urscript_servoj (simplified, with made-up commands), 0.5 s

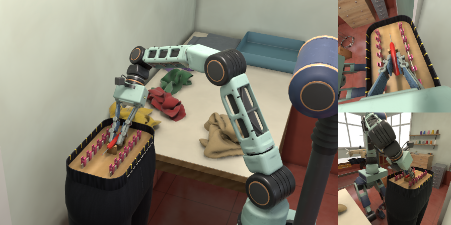R joints 26 31 3 80 38 91 58, 531 -28 1007, -2 70 -71, 100 3 1, 14. Torso joints 236. Base. Camera -48 1117 1868, 29 -81 -51, -93 -37 6
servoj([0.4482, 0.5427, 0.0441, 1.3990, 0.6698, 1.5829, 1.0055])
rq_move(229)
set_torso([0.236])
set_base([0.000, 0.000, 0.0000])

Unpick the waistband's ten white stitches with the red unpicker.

servoj([0.4489, 0.5342, 0.0439, 1.3864, 0.6704, 1.5996, 1.0176])
rq_move(255)
